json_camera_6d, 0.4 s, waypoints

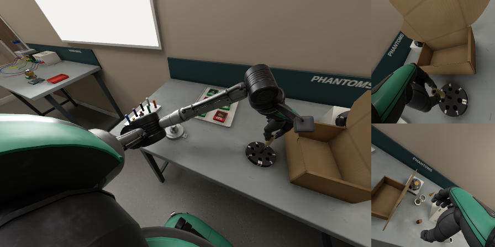R 498 -16 24, 7 69 72, 55 -63 55, 70, tips 15 4 125, 21 89 126, 4 89 125, -12 90 122, -27 88 109. L 275 41 392, 9 69 72, -97 22 -8, 4, tips 15 -32 124, 16 -58 125, 7 -45 63, -10 -42 56, -22 -42 51. Base. Head 33 40. Camera 1293, -7 -69 -72
{"right": {"position": [0.498, -0.016, 0.024], "rotation": [-0.835, -0.358, 0.419, 0.547, -0.632, 0.550], "gripper": 0.070, "thumb": [0.015, 0.004, 0.125], "index": [0.021, 0.089, 0.126], "middle": [0.004, 0.089, 0.125], "ring": [-0.012, 0.090, 0.122], "little": [-0.027, 0.088, 0.109]}, "left": {"position": [0.275, 0.041, 0.392], "rotation": [0.217, 0.691, -0.689, -0.972, 0.221, -0.084], "gripper": 0.004, "thumb": [0.015, -0.032, 0.124], "index": [0.016, -0.058, 0.125], "middle": [0.007, -0.045, 0.063], "ring": [-0.010, -0.042, 0.056], "little": [-0.022, -0.042, 0.051]}, "base": [0.000, 0.000, 0.000], "head": [0.576, 0.698]}

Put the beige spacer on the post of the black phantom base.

{"right": {"position": [0.498, -0.016, 0.024], "rotation": [-0.835, -0.357, 0.419, 0.547, -0.631, 0.550], "gripper": 0.070, "thumb": [0.015, 0.004, 0.125], "index": [0.021, 0.090, 0.126], "middle": [0.004, 0.089, 0.125], "ring": [-0.012, 0.090, 0.122], "little": [-0.027, 0.091, 0.108]}, "left": {"position": [0.279, 0.072, 0.425], "rotation": [0.218, 0.691, -0.689, -0.971, 0.223, -0.083], "gripper": 0.000, "thumb": [0.017, -0.043, 0.120], "index": [0.018, -0.048, 0.122], "middle": [0.007, -0.045, 0.063], "ring": [-0.010, -0.042, 0.057], "little": [-0.022, -0.042, 0.051]}, "base": [0.000, 0.000, 0.000], "head": [0.575, 0.698]}
